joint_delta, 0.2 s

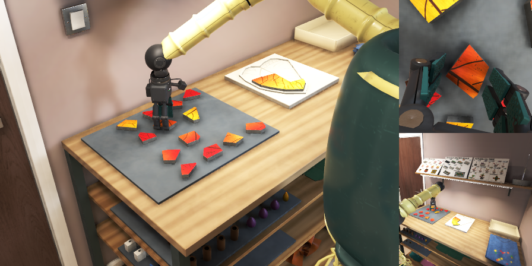R joints 112 8 47 83 -58 -57 18, 818 58 39, 0 0 -100, -61 79 0, 68. Torso joints 595. Base. Camera -217 861 855, 60 -57 -56, -70 -71 -3

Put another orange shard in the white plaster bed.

R497499497500498505501500 B500500500
